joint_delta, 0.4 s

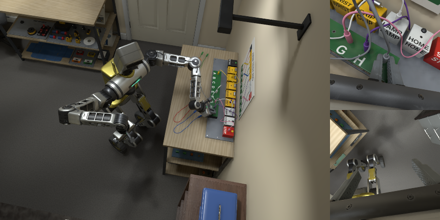R joints -7 126 31 107 -49 96 -148, 339 -318 335, 0 0 -100, 0 -100 0, 110. L joints 84 39 -105 92 -144 89 114, 569 305 59, 50 59 -64, 76 -65 0, 12. Torso joints 325. Base. Camera 836 -627 1634, -30 39 -87, 77 64 3

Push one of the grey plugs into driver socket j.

R499500500501499499500500 L502500502501502502498514 B500500500
